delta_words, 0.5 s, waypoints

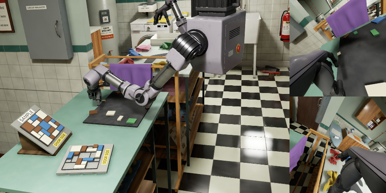R 94 381 2192, 0 100 0, -80 0 60, 96, tips 15 -12 123, 26 105 124, 5 106 125, -16 106 122, -40 102 103. L -323 734 1671, 2 100 0, 16 -1 -99, 23, tips 16 -20 108, 23 -73 109, 5 -43 74, -11 -40 66, -27 -38 59. Base. Camera 783, -3 39 92, 100 7 0

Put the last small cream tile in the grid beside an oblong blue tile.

R right 0 tipaway 0t500500500 L right 2 down 13 away 112 tipleft 2t500500500i500500500m500500500r500500500l500500500
